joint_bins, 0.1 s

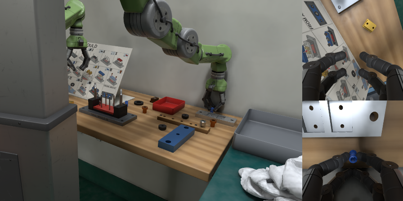R joints 32 30 26 31 152 96 49, 568 -500 26, 10 -4 -99, 34 94 0, 9, tips 18 -11 146, 18 14 146, -18 5 146, -18 -6 147. L joints -5 -13 74 51 60 -147 15, 504 159 164, 0 0 -100, -64 77 0, 24, tips 18 20 146, 18 -20 146, -18 -20 146, -18 20 146. Torso joints 760. Base. Camera -512 -383 388, 93 16 -32, 19 -98 7

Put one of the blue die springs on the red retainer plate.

128 124 135 131 125 135 125 0 128 128 128 128 128 128 128 128 128 128 128 128 128 128 128 128 128 128 128 49 128 128 128 128 128 128 128 128 128 128 128 128 128 128 128 128
